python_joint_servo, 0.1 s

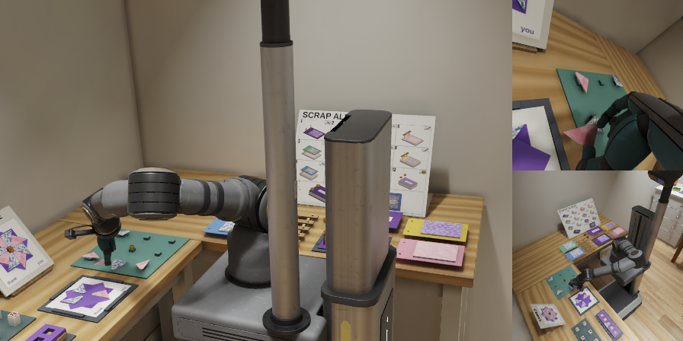R joints -75 66 -76 120 53 33 35, 466 -12 44, 0 0 -100, 52 -85 0, 17, tips 14 18 91, 14 58 92, 5 37 55. Torso joints 533. Base. Camera -411 1058 734, 38 -86 -34, -92 -39 -5
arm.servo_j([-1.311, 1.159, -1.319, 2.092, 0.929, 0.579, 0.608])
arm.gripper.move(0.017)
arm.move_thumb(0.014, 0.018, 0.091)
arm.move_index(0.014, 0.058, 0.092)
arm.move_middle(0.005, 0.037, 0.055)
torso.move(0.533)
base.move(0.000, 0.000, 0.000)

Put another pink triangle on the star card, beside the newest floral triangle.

arm.servo_j([-1.471, 1.246, -1.332, 2.050, 0.912, 0.683, 0.775])
arm.gripper.move(0.002)
arm.move_thumb(0.014, 0.021, 0.090)
arm.move_index(0.015, 0.053, 0.090)
